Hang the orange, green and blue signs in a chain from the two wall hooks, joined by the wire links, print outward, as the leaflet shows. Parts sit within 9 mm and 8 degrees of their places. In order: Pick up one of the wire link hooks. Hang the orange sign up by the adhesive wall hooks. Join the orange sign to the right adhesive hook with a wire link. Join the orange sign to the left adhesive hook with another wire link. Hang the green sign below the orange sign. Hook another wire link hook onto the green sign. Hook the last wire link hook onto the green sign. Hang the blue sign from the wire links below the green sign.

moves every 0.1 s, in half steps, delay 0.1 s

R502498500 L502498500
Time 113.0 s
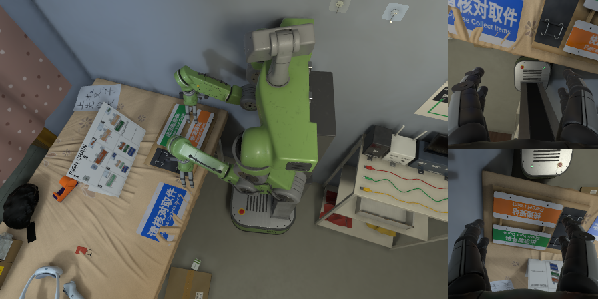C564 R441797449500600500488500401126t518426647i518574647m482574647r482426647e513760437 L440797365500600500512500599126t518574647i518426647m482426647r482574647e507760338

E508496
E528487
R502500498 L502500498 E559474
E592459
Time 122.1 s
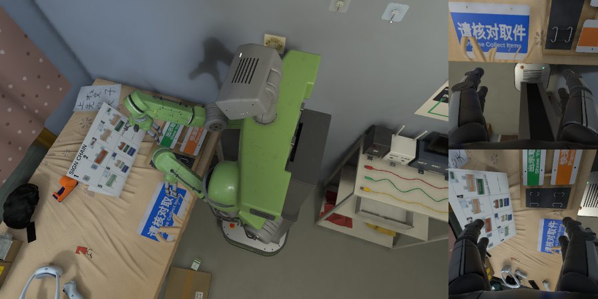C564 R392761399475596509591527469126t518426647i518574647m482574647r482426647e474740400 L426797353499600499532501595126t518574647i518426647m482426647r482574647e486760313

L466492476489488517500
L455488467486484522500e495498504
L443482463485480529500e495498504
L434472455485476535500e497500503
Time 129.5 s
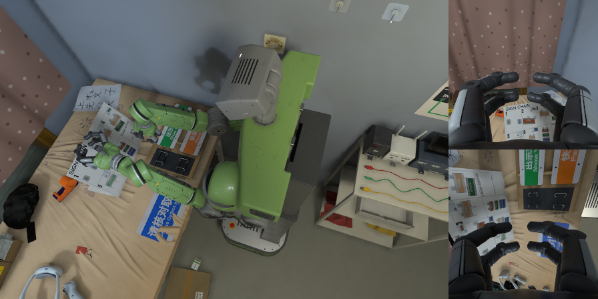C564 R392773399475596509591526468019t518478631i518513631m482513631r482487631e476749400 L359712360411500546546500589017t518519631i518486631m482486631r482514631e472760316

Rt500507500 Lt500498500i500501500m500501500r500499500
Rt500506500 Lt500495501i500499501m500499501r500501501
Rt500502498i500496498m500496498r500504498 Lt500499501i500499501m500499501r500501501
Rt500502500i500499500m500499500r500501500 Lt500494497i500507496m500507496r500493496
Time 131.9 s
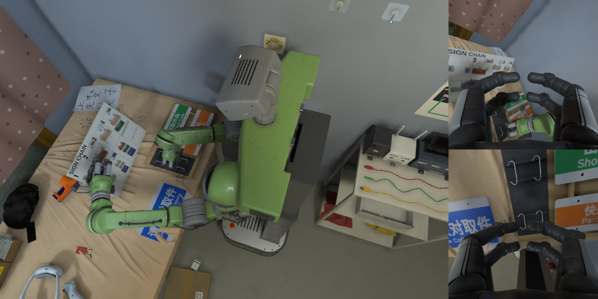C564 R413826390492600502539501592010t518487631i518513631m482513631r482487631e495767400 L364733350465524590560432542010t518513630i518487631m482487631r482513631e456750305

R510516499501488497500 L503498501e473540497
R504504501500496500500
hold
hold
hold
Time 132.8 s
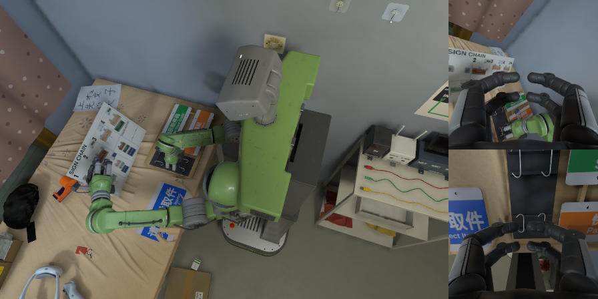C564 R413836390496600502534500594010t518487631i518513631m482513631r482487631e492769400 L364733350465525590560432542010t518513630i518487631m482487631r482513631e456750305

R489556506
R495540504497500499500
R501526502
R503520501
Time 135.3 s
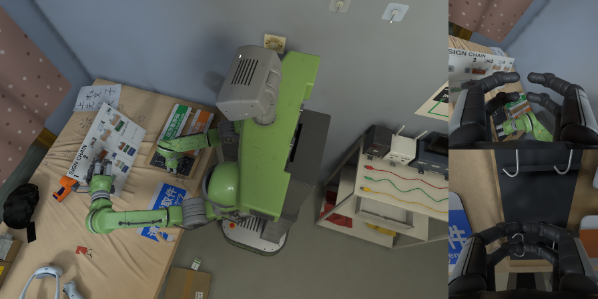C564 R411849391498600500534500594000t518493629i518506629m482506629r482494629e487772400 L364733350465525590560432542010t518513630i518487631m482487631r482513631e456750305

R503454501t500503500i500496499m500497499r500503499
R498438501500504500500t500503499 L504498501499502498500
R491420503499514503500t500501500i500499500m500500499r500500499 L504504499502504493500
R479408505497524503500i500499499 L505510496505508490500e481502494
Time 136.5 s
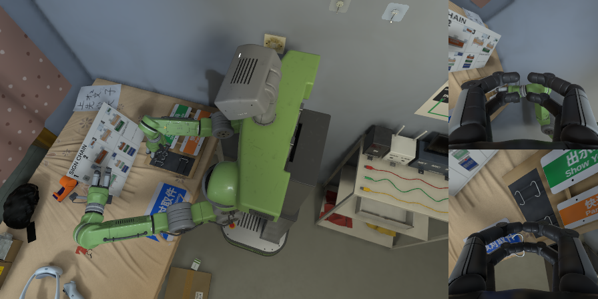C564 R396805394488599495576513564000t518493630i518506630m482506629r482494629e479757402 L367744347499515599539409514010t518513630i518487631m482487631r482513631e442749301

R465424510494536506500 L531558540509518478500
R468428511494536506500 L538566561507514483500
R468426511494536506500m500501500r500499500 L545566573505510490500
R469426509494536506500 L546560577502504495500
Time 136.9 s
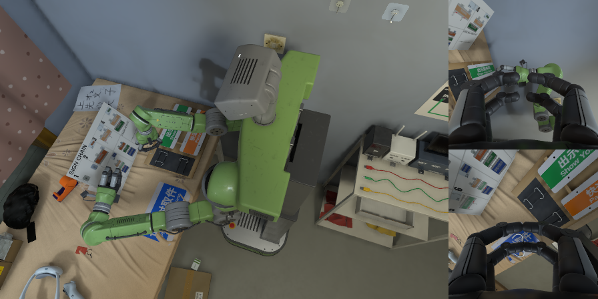C564 R388789396482598495590519540000t518493630i518506630m482506629r482494629e472751403 L374757356513508599525403504010t518513630i518487631m482487631r482513631e443754306

R473432507496534508500 L543554574
R477440506496530506500 L536546566
R482456504495522504500m500499500r500501500 L528534550
R487470505497514503500 L518524534
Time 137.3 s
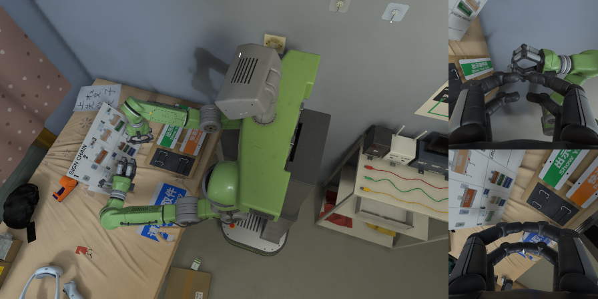C564 R382776398477597496596524518000t518493630i518506630m482507629r482493629e467745403 L382768371514507599524403503010t518513630i518487631m482487631r482513631e451760311

R495484504 L510510518
R501494502501502502500
hold
Rm500498500r500502500
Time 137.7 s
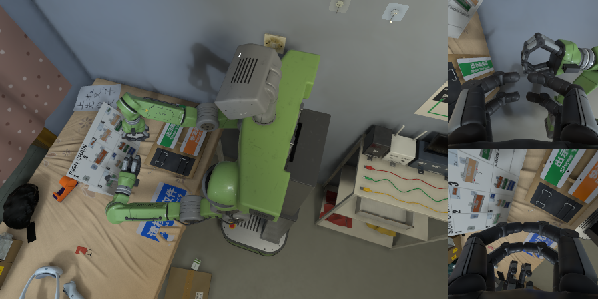C564 R380773398475597497596525513000t518493630i518506630m482507629r482493629e466744403 L383770374514507599524403503010t518513630i518487631m482487631r482513631e452761311

R504494501 L501496497
R507482502t500499500i500500499m500501500r500499500 L495486485
R511472500500502500500t500496500i500504500m500504500r500496500 L487474469
R515492499500506500500t500494501i500507501m500507501r500493501 L476458449
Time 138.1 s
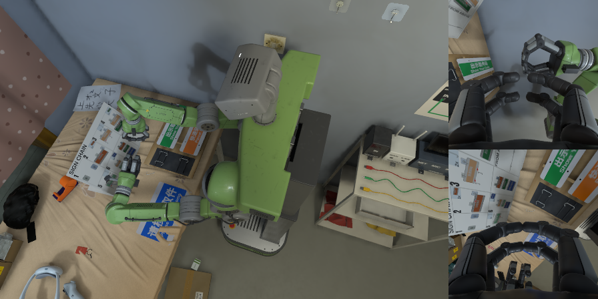C564 R381771398475597497596525513000t518492630i518506630m482507630r482493630e467742403 L382769372514507599524403503010t518513630i518487631m482487631r482513631e450760310

R517526494500514500500 L468448433
R518564492500520500500m500503501r500497501 L465440423
R518590490500524500500t500499500 L464438421
R518604490500526500500 L467442429
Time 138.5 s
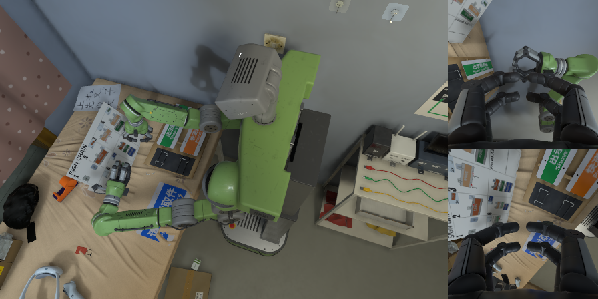C564 R384779397475597500597525502010t518487631i518513631m482513631r482487631e471751401 L375758357514507599524403503010t518513630i518487631m482487631r482513631e442752304

R517606488501526502500 L470448438
R517608488499526503500 L478460455
R518606490499526503500e516538497 L487474469e478492485
R516598490501526502500e525542493 L497486486e487504492
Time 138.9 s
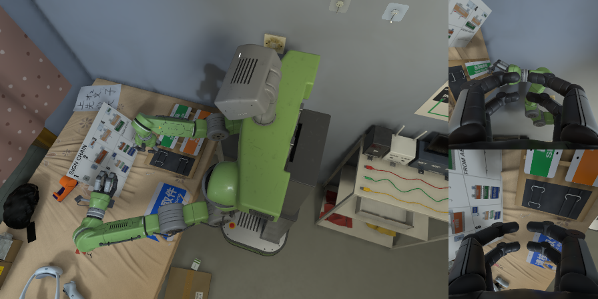C564 R387802394475597504595526483010t518487631i518513631m482513631r482487631e477763399 L368749345514507599524403503010t518513630i518487631m482487631r482513631e435746299

R514584491501522504500e511526496 Le495506498
R513564493499516503500
R509538497499510503500 L503496501
R506522500
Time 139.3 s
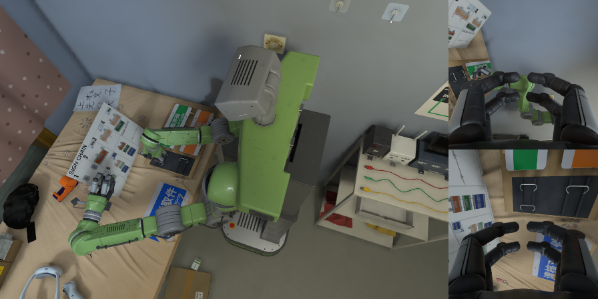C564 R389818393475596508592526470010t518487631i518513631m482513631r482487631e481768399 L368747344514507599524403503010t518513630i518487631m482487631r482513631e435747299

R503506501501502502500
Re493512498
R503496501500500500500e494512500 Le497498499
hold
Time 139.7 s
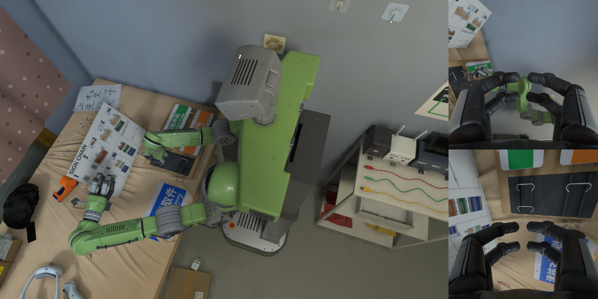C564 R389820392475596509591527469010t518487631i518513631m482513631r482487631e481770398 L368748343514507599524403503010t518513630i518487631m482487631r482513631e435747299

R503498501
hold
hold
R510502503501490497500
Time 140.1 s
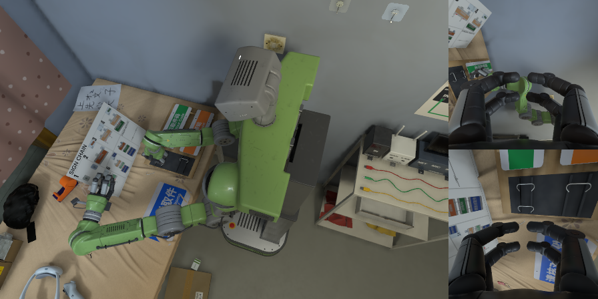C564 R389820392475596509591527469010t518487631i518513631m482513631r482487631e481770398 L368748343514507599524403503010t518513630i518487631m482487631r482513631e435747299

R517504507503478497500
R527506510504464494500
R534506512506454494500
R538508512509448490500
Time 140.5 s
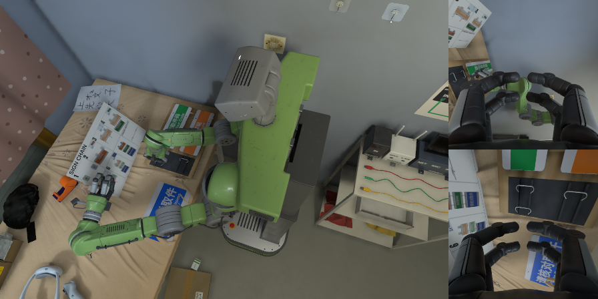C564 R393821394476597506596524488010t518487631i518513631m482513631r482487631e485771400 L368748343514507599524403503010t518513630i518487631m482487631r482513631e435747299

R538508512509446490500
R541508513509444490500
R541510513509444490500
R541510513509444490500
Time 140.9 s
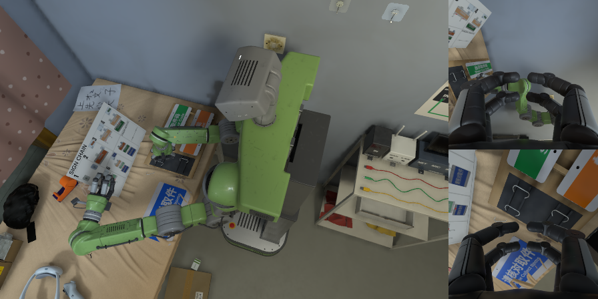C564 R401823396481598505594517528010t518487631i518513631m482513631r482487631e490771401 L368748343514507599524403503010t518513630i518487631m482487631r482513631e435747299

R541510513509444488500
R541510513509442488500
R539510514507442491500
R539510514507444491500
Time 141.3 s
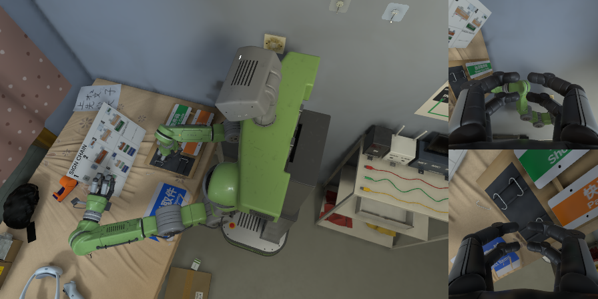C564 R409825399486599504576508565010t518487631i518513631m482513631r482487631e495771403 L368748343514507599524403503010t518513630i518487631m482487631r482513631e435747299

R540510511509446490500
R537508510509450490500
R530506508507456491500
R522506507504468494500
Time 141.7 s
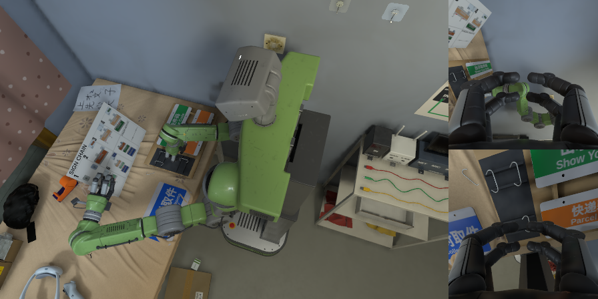C564 R417827401491599505546499589010t518487631i518513631m482513631r482487631e500770403 L368748343514507599524403503010t518513630i518487631m482487631r482513631e435747299

R517504505503480497500
R510502503501490497500
hold
hold
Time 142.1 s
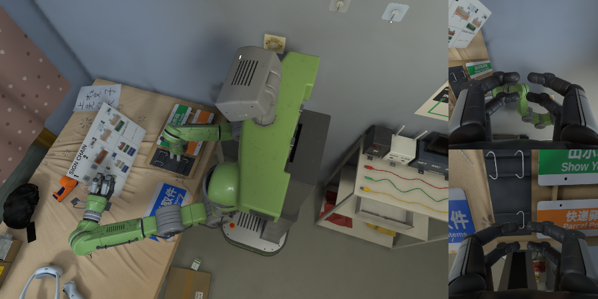C564 R419828402493600506534497594010t518487631i518513631m482513631r482487631e501770403 L368748343514507599524403503010t518513630i518487631m482487631r482513631e434747299

R503498501500500500500
hold
R501502502
R497520503502500499500
R491542505505500496500
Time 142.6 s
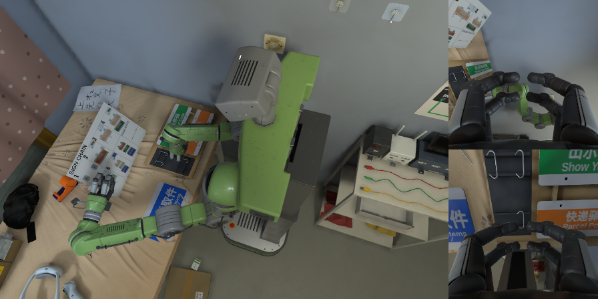C564 R419829402493600506534496594010t518487631i518513631m482513631r482487631e500770403 L368748343514507599524403503010t518513630i518487631m482487631r482513631e435747299

R487560507506500494500
R486564507504502494500
R489554506503502497500
R493538505502500499500
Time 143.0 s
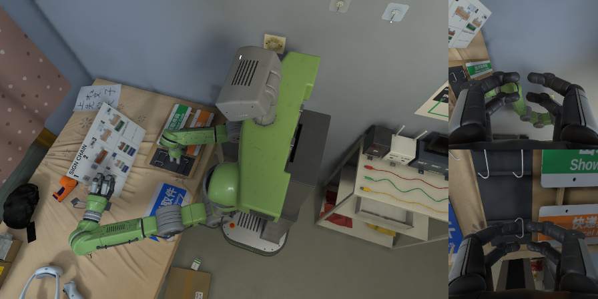C564 R416841403498599510534491594010t518487631i518513631m482513631r482487631e494773402 L368748343514507599524403503010t518513630i518487631m482487631r482513631e435747299

R499526504
R501520504501500502500
R503520503
R501520504
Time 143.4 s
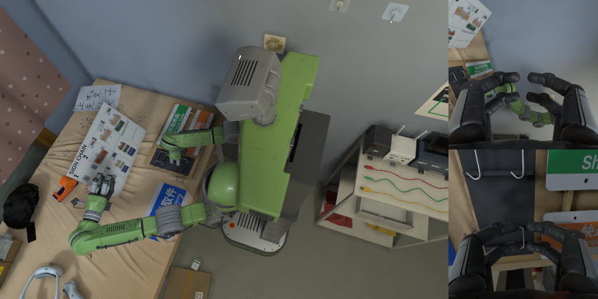C564 R415847404498599511534490594010t518487631i518513631m482513631r482487631e493775402 L368747343514507599524403503010t518513630i518487631m482487631r482513631e435747299

R501520504
R501518504
R503510501
hold
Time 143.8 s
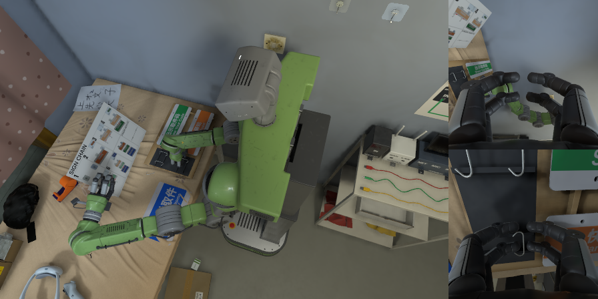C564 R415851404498599511534490594010t518487631i518513631m482513631r482487631e492776403 L368748343514507599524403503010t518513630i518487631m482487631r482513631e435747299

hold
hold
Rt500503500i500497500m500497500r500503500
Rt500506500i500495500m500495500r500505500
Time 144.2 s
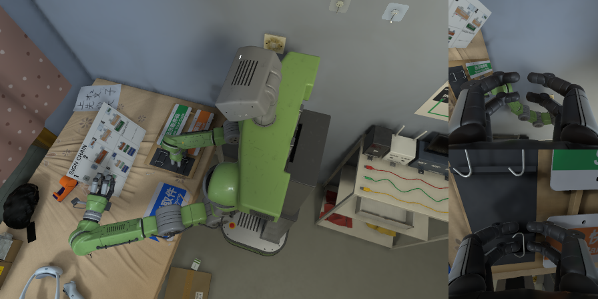C564 R415851404498599511534490594009t518487631i518513631m482513631r482487631e493776402 L368748343514507599524403503010t518513630i518487631m482487631r482513631e435747299

Ri500495500m500495500r500505500
Rt500504500i500495500m500495500r500505500
Rt500504500i500495500m500495500r500505500
Rt500499499i500499499m500499499r500501499
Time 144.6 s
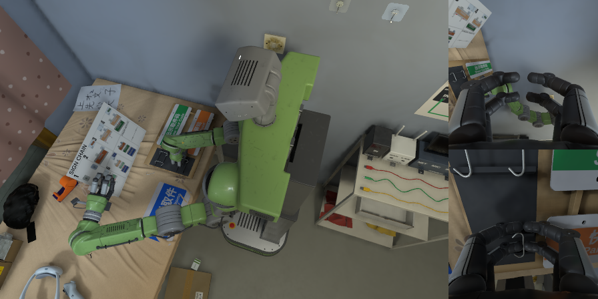C564 R415851404498599511534490594000t518493631i518507631m482507631r482493631e493776402 L368748343514507599524403503010t518513630i518487631m482487631r482513631e435747299

R503498501t500501498i500497497m500497497r500503497
R503490501t500500499m500498498r500502498
R503478501t500502498i500496497m500496497r500504497
R503472501t500501499i500498499m500498499r500502499
